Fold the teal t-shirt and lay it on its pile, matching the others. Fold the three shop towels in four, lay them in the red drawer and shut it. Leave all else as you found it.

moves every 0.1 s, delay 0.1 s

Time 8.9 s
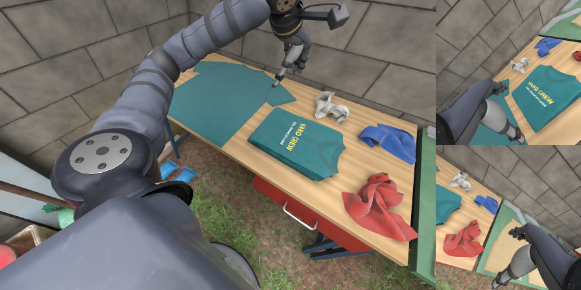C553 R638564259500600500574500567096t515488623i521606624m504606625r487607622l472604602e622560175 L550564361500600500426500433096t515512623i521394624m504394625r487393622l472396602e463556357 E548552

B501500514
B501500523
R499500502 B502500531
L498500501 B502500538
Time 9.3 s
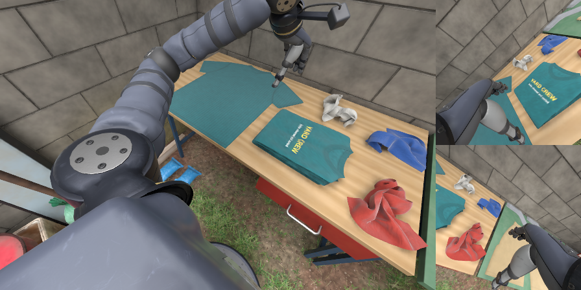C552 R638564259500600500574500567096t515488623i521606624m504606625r487607622l472604602e621560174 L550564361500600500426500433096t515512623i521394624m504394625r487393622l472396602e464556357 E548552

B503500545
B503500551
L498500499 B503500559
R494498495 B503500565
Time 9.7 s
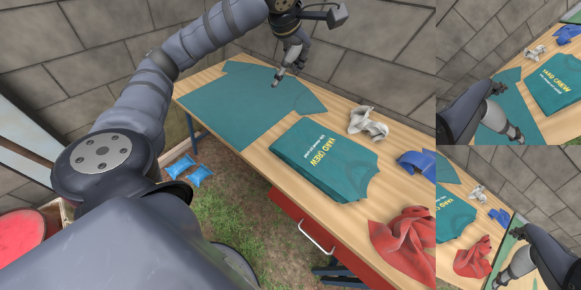C553 R637565258499600500574501567096t515488623i521606624m504606625r487607622l472604602e617560169 L548565359499600499426499433096t515512623i521394624m504394625r487393622l472396602e461556354 E548552

B503500569
B503500572
R494498496 B504501575
B504501578
